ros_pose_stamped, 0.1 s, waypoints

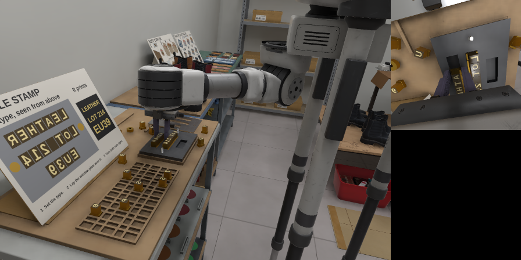R 616 -68 50, 0 0 -100, -100 -2 0, 27. Base. Camera 264 804 502, 23 -88 -42, -96 -28 6
pose: {position: {x: 0.6160, y: -0.0685, z: 0.0495}, orientation: {x: -0.715, y: 0.700, z: 0.000, w: 0.000}}
gripper: {position: 0.0272}
base: {forward: 0.0000, left: 0.0000, turn_left: 0.000}

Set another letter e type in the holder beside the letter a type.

pose: {position: {x: 0.6160, y: -0.0685, z: 0.0645}, orientation: {x: -0.715, y: 0.699, z: -0.001, w: -0.002}}
base: {forward: 0.0000, left: -0.0004, turn_left: 0.000}
